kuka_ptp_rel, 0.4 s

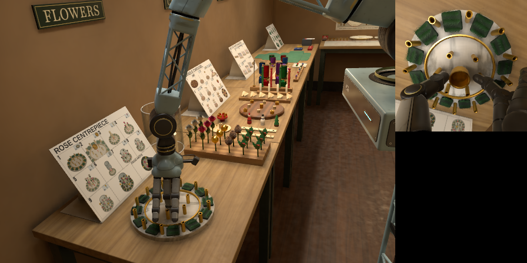R joints 6 62 8 102 -25 18 -76, 695 3 66, 0 0 -100, -13 99 0, 54, tips 0 -40 176, 30 125 157, 0 37 179, -30 123 159. Torso joints 732. Camera 377 817 692, 23 -88 -41, -97 -22 -7

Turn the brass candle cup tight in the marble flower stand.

PTP_REL {A1 6.74, A2 1.64, A3 8.65, A4 -0.64, A5 -18.74, A6 4.90, A7 -31.08}
